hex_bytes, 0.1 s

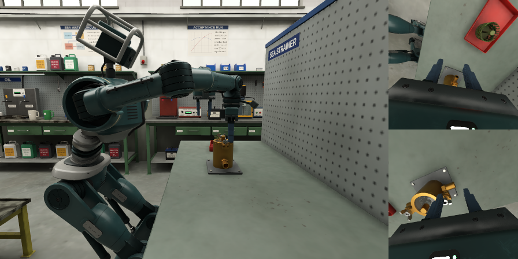R 142 161 800, -1 100 -1, -15 -1 -99, 49. L 52 89 1108, 1 100 0, 98 -1 18, 49. Base. Camera 315, 0 16 99, 100 0 0

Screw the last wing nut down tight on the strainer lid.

7BB8478018047FB8408EA8008008008008008008EF800800800
